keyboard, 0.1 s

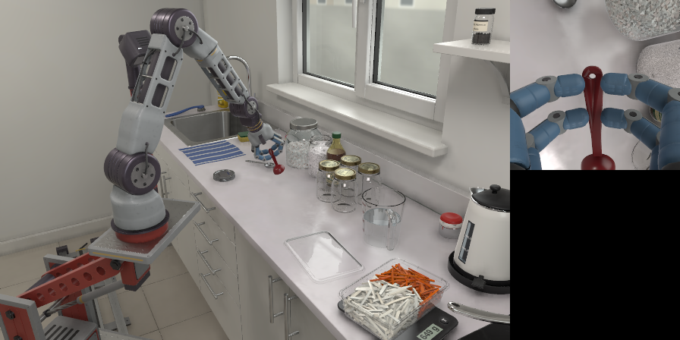R 38 618 1615, 38 85 36, 90 -43 6, 13, tips 18 -16 130, 18 13 130, -18 13 130, -18 -14 131. Base. Camera 1638, -2 39 92, 100 5 0

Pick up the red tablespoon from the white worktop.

> d2 r1 s2 i3 l3 x13
